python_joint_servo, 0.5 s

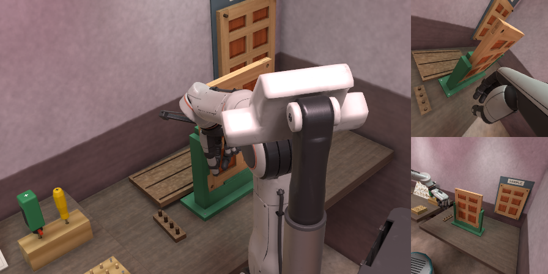R joints 36 -6 119 -46 55 45, 412 -340 276, -5 8 -100, 18 -98 -9, 14, tips 21 49 177, 34 84 178, 9 84 178, -14 57 94, -31 55 85. Torso joints 430. Base. Camera -239 604 1133, 49 -67 -55, -83 -56 -5
arm.servo_j([0.631, -0.101, 2.083, -0.804, 0.965, 0.793])
arm.gripper.move(0.014)
arm.move_thumb(0.021, 0.049, 0.177)
arm.move_index(0.034, 0.084, 0.178)
arm.move_middle(0.009, 0.084, 0.178)
arm.move_ring(-0.014, 0.057, 0.094)
arm.move_little(-0.031, 0.055, 0.085)
torso.move(0.430)
base.move(0.000, 0.000, 0.000)

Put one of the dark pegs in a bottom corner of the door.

arm.servo_j([0.505, 0.059, 2.052, -0.930, 1.019, 1.138])
arm.move_little(-0.030, 0.055, 0.085)
